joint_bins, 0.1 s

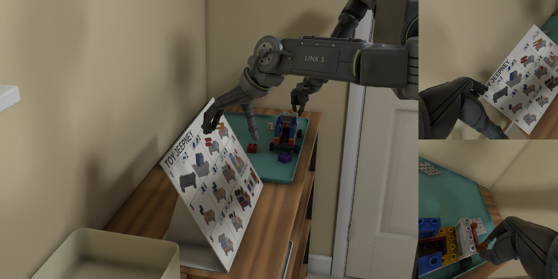R joints 59 94 -117 123 10 -62 133, 272 -479 874, 0 0 -100, 50 -87 0, 3, tips 13 29 104, 13 52 105, 5 37 54, -8 35 48, -18 35 44. L joints 118 73 -120 121 78 -49 28, 483 258 1119, 0 0 -100, -91 42 0, 81, tips 13 10 103, 18 -89 104, 3 -90 105, -11 -90 102, -24 -88 86. Torso joints 831. Base. Camera 465 1296 1570, 6 -91 -41, -100 -6 -1

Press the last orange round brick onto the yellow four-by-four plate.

127 126 127 128 125 125 131 0 128 128 128 128 128 128 128 128 128 128 128 128 128 128 128 128 128 128 128 128 128 128 255 128 128 128 128 128 128 128 128 128 128 128 128 128 128 128 128 128 128 128
